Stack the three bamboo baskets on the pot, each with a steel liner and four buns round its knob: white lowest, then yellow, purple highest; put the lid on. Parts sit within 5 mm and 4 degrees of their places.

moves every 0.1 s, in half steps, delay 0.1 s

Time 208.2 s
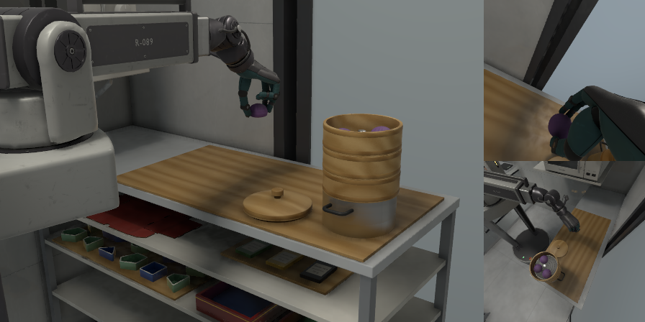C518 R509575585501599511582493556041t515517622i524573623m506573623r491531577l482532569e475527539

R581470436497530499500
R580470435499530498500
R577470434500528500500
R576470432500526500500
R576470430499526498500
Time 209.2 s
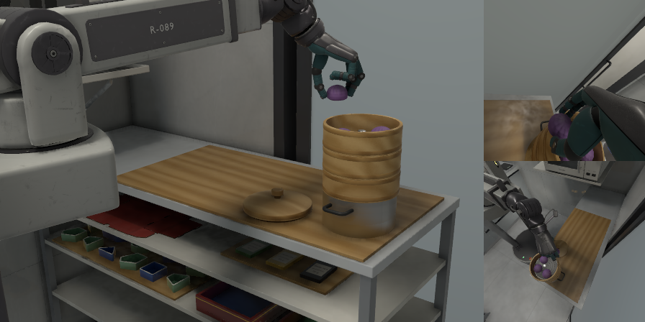C518 R551559548506599509599493511041t515517622i524573623m506573623r491531577l482532569e502513521

R531528472
R513532490
R504522498
hold
hold
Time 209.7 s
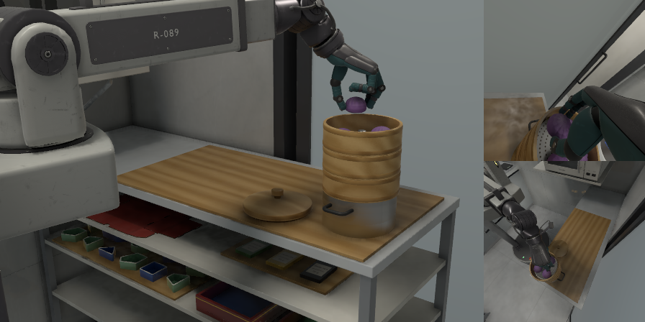C518 R558565542506599509600493507041t515517622i524573623m506573623r491531577l482532569e508518517

hold
hold
hold
R500500500
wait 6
R502518499
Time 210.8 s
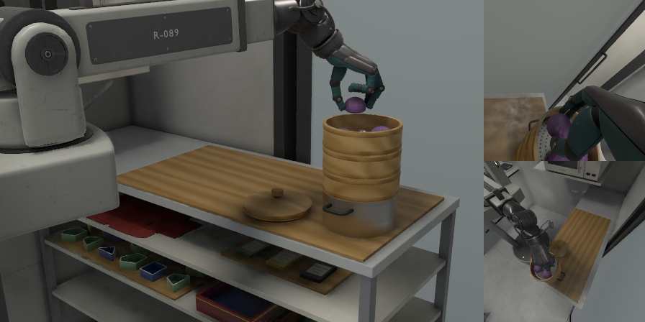C518 R558565542506599509600493507041t515517622i524573623m506573623r491531577l482532569e507518517

R503536497
R503548497
R502550499t500501500
R500544500i500501500m500501500l500500501
R500532500t500499500i500504500m500504500r500500501
